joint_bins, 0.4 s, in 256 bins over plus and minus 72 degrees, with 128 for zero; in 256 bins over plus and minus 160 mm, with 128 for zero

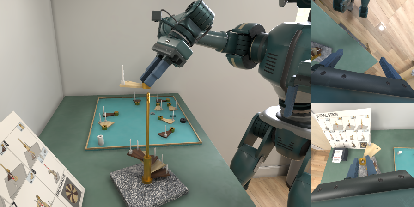R joints 102 33 -84 98 -121 91 76, 589 -155 339, 66 -17 -73, -25 -97 0, 22. L joints 98 47 -75 117 -76 106 -107, 379 174 292, 0 0 -100, 0 100 0, 110. Torso joints 362. Base. Camera 936 307 504, -59 -72 -37, -78 62 2

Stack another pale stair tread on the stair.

127 129 127 130 127 128 130 1 128 128 128 128 128 128 128 255 128 128 128 128
